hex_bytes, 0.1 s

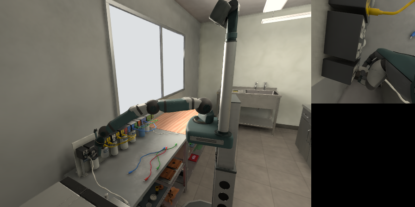R -496 594 876, -84 43 -32, 32 88 36, 1, tips 15 36 105, 18 59 107, 7 45 63. Base. Camera 768, -1 25 97, 100 4 0

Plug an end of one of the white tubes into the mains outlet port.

7D881D7F57F67F8802FFF800800800800800800800800800800800800
